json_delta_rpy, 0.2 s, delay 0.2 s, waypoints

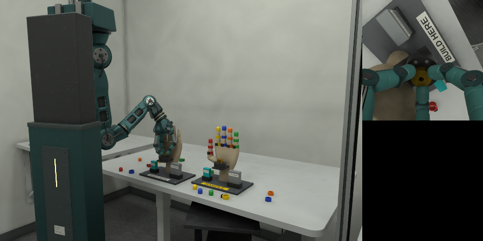R 294 -204 122, 0 0 -100, -13 99 0, 20, tips 0 -19 150, 14 8 150, -17 10 151. Base. Camera -947 -744 459, 93 34 -14, 34 -94 0

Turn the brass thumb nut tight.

{"arm": {"position": {"x": -0.2, "y": 0.2, "z": 0.9}, "rotation": {"roll": 0.0, "pitch": 0.0, "yaw": -3.1}, "grip": 0.05, "thumb": {"thumb_x": 0.0, "thumb_y": -0.9, "thumb_z": -0.1}, "index": {"index_x": 1.2, "index_y": 0.1, "index_z": 0.2}, "middle": {"middle_x": -1.0, "middle_y": 0.0, "middle_z": 0.1}}, "base": {"forward": -0.1, "left": 0.0, "turn_left": 0.0}}
